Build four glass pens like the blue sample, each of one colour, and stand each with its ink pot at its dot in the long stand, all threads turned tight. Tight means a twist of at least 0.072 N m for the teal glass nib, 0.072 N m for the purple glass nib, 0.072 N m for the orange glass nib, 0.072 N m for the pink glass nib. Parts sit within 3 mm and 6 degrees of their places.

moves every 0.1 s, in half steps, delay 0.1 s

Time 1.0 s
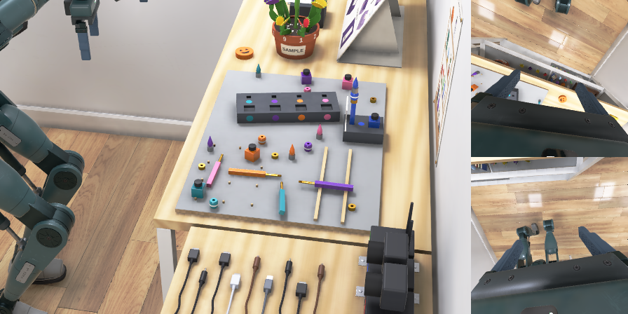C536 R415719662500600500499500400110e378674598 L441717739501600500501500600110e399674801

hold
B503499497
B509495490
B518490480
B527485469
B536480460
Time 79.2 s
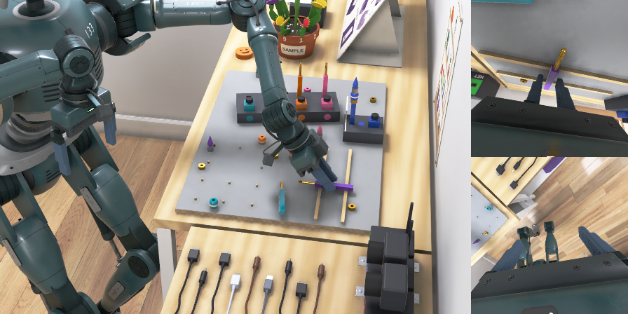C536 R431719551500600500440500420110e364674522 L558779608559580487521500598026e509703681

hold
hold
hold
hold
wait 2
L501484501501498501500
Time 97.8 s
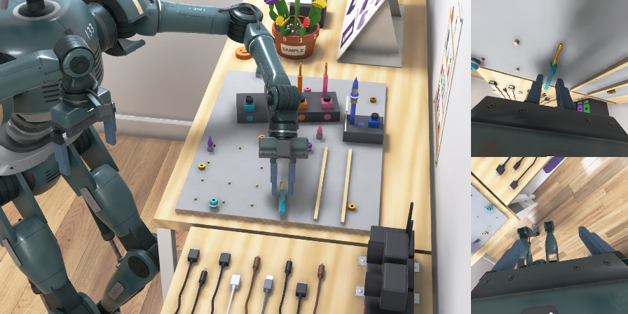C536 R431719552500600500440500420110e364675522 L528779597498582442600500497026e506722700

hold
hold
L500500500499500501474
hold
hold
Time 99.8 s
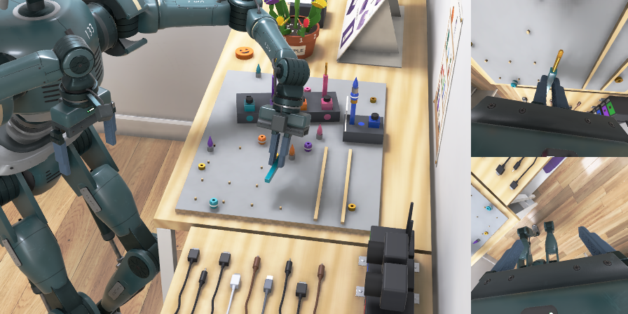C536 R431719551500600500440500420110e364675522 L525767613484592465591500458011e506715703

L491476550517534491500
L494476550515534490500
L494474550514534488500
L494476550514534488500
L494476550514534488500e495478520
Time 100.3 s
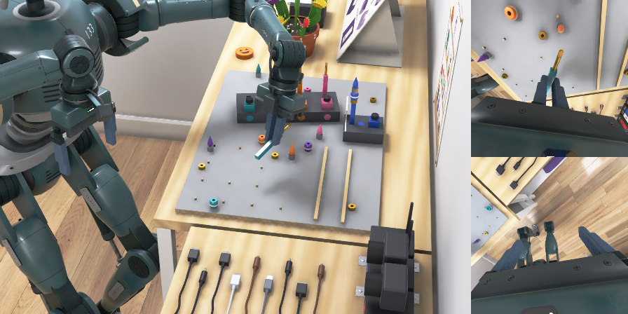C536 R431719552500600500440500420110e364675522 L522760627485597483573500431011e506710707

L494474550512534487500
L495474548511534486500
L495476548511534486500
L497474547510534484500
L497472547508534483500
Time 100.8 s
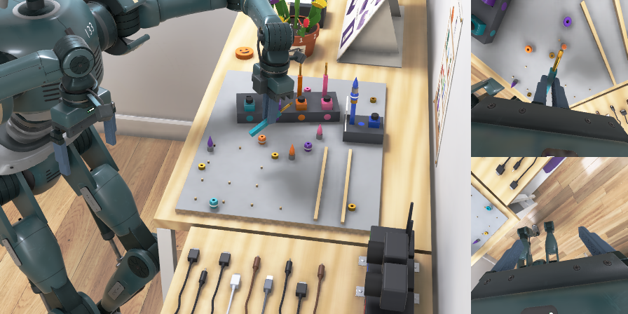C536 R431719552500600500440500420110e364674522 L521754640495600498547500412011e503706713

L497474547507534484500
L498474545505534483500
L498474545505534483500
L497474544502532483500
L497474544502532483500
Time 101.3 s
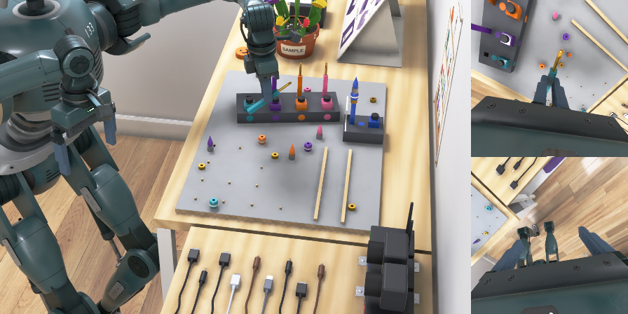C536 R431719551500600500440500420110e364674522 L520746654514599502514500401011e497704726

L497474544502534483500
L497474544501534482500
L495476543498532482500
L495478543497534483500
L495478543497534483500
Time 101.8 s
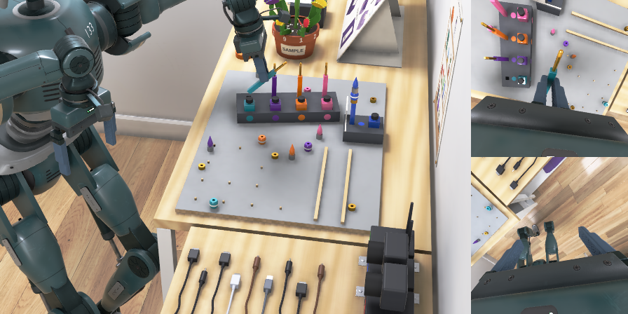C536 R431719552500600500440500420110e364674522 L519740665529596496486500401011e488704737

L495478543497534483500
L495480543494534483500
L494482544493534485500e418524551
L493486545491534483500e413530544
L492488543490534485500
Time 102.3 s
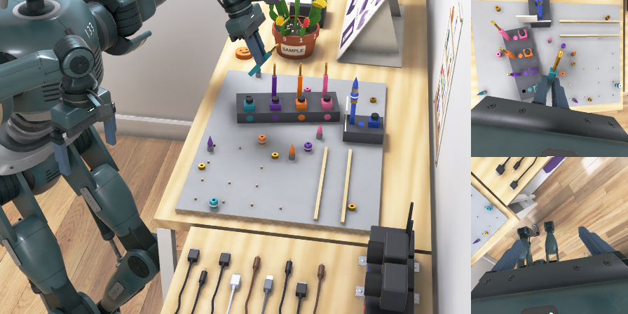C536 R431719552500600500440500420110e364674522 L518734678541589478452500412011e465710754

L492492543490534485500
L491496544488534486500
L490500545488534486500
L491508544487534488500
L491516541487534488500
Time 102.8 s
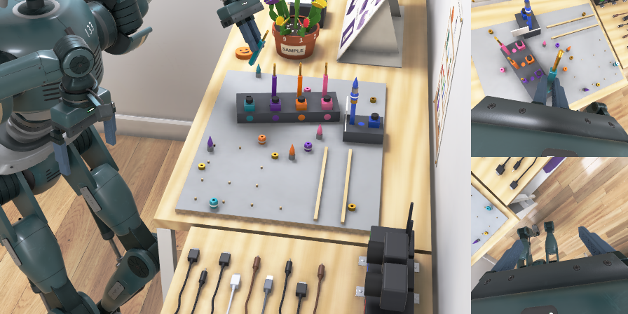C536 R431719552500600500440500420110e364674522 L515733689542580458430500429011e445718760

L492524537486534489500e442546497
L492530531486534489500e459546491
L492536526484536490500
L491540519484536490500
L489544514483534492500
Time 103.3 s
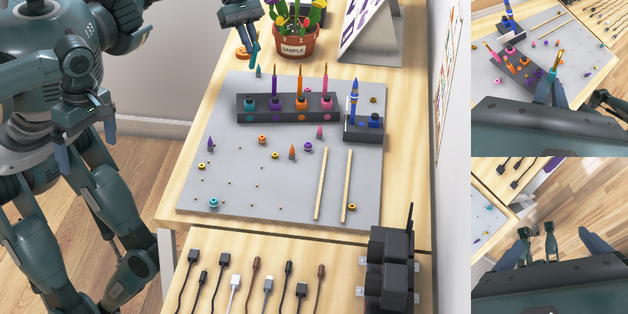C536 R431719552500600500440500420110e364674522 L513742698531567433409499458011e429731758

L492546512484534493500
L493546507484534493500e511532488
L492546503483534495500
L493542502483530498500
L494534500487526499500
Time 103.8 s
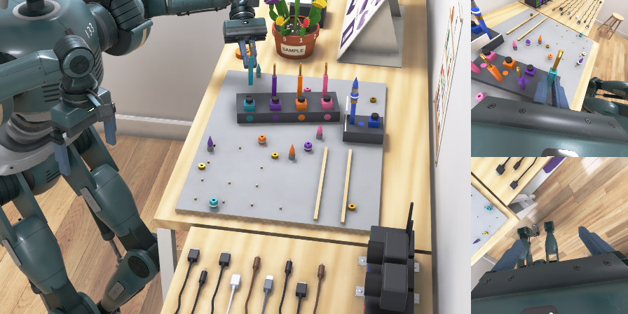C536 R431719552500600500440500420110e364675522 L511753699513555418401500484011e430738756

L496526499492518500500
L497518500496512499500
L497508500
L500502500499502499500
hold
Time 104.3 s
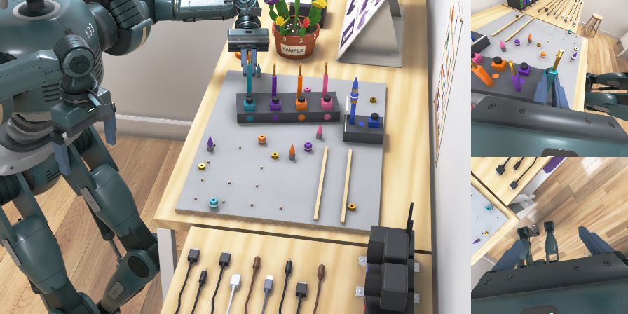C536 R431719551500600500440500420110e364675522 L510758699503550413400500497011e434739755

L500500500
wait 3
L499502501
L499502504499500501500
L500504503
L500506500
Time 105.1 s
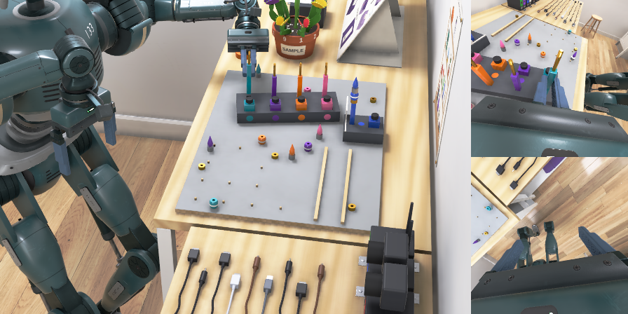C536 R431719552500600500440500420110e364675522 L510759700502549413400500497011e434740755

L500508500
L500508500
L500510500
L500512500
hold
